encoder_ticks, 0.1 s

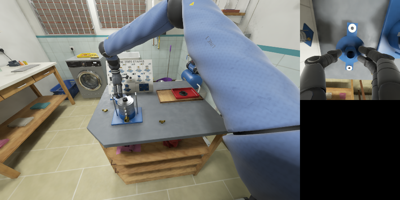R joints 123 2 -129 80 -58 39 -7, 860 79 71, 0 0 -100, -100 8 0, 47, tips 0 -35 177, 15 34 178, -15 34 178. Torso joints 495. Base. Head -12 36. Camera 143 -20 507, 79 -16 -59, -20 -98 0
3448,2069,577,2961,1392,2486,1967,47,0,-35,177,15,34,178,-15,34,178,495,0,0,2048,1917,2452

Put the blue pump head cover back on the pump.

3443,2069,577,2962,1395,2480,1968,47,0,-35,177,15,34,178,-15,33,178,495,0,0,2048,1918,2452
